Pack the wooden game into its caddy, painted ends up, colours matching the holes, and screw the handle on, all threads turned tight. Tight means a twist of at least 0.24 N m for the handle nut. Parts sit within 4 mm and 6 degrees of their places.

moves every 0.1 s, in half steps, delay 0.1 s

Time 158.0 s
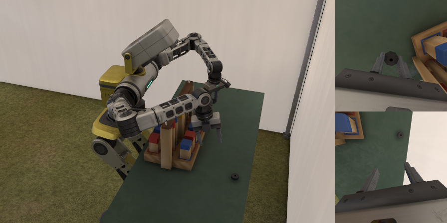C535 R542731519521597493598478495068e464688498 L558759647500600500422500437032e535700715

R570608523501478514500 L455410489500416502500
R570608523503478514500 L455410489500416502500
R571608520503480514500 L455410489498414502500e486450493
R569606521502480512500 L453410489498414500500
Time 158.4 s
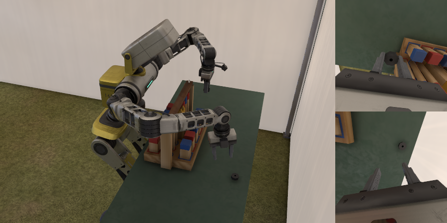C535 R560758524509600497599492513058e488698508 L547737644500600500484500401032e532688715

R566598522502480512500 L455412489500414500500
R552578516502484508500 L454426487500414502500
R537554511501490506500 L454440487498416502500
R519524504 L455458489500416502500e476454493
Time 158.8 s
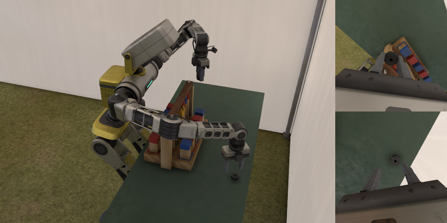C535 R572778528500600499597500526058e503710521 L537719642500600500547500412032e528677712

R507506503 L457476490500416502500
L459490490500424500500
L465504491498436500500
L478520494500456502500
